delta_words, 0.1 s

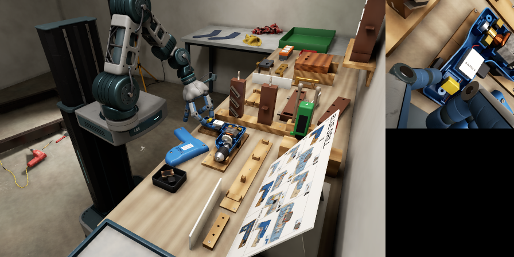R 42 560 932, 41 87 -28, -56 0 -83, 39, tips 0 -28 159, -24 0 119, 0 30 158, -124 0 138. Base. Camera 624, -2 55 83, 100 3 0

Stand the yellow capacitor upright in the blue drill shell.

R right 0 close 3t500501500i500500495m500499500r500500500 B500500500
